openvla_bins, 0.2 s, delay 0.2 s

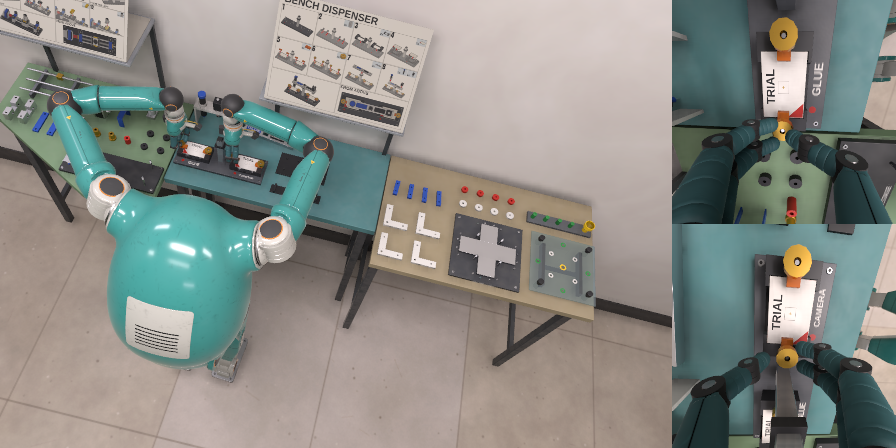R -346 -238 1915, -13 52 84, -6 84 -53, 28, tips 0 -24 146, 12 21 147, -12 21 147. L -527 -280 1906, -13 41 90, -25 87 -43, 6, tips 0 10 141, 12 -14 146, -12 -12 145. Base. Camera 2462, 13 -47 -87

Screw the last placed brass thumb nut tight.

128 128 128 128 126 125 0 128 136 123 128 121 124 128 121 125 128 128 128 128 128 128 0 128 128 128 128 128 128 128 128 128 128 128 128
